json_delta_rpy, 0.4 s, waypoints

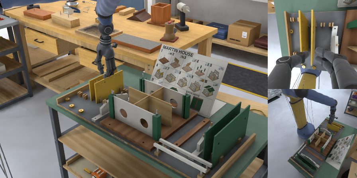R 780 -75 184, -2 14 -99, 4 -99 -14, 18, tips 0 -21 177, 15 19 179, -15 20 179. Base. Camera -175 -1377 968, 58 65 -49, 73 -68 -3

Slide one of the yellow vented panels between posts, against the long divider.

{"arm": {"position": {"x": 2.3, "y": 8.6, "z": -14.7}, "rotation": {"roll": 0.6, "pitch": -0.6, "yaw": 2.3}, "thumb": {"thumb_x": 0.0, "thumb_y": -0.1, "thumb_z": 0.0}, "index": {"index_x": 0.0, "index_y": -0.3, "index_z": 0.0}, "middle": {"middle_x": 0.0, "middle_y": 0.1, "middle_z": -0.1}}}
